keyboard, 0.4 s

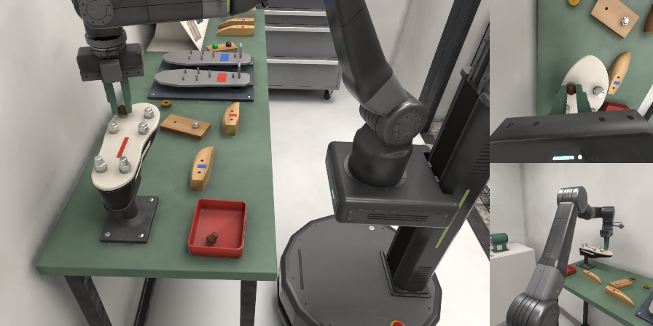R -241 422 661, 0 100 0, 97 0 23, 16. Base. Camera 595, 1 65 76, 100 -2 0

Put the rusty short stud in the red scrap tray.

> r1 q41 x16
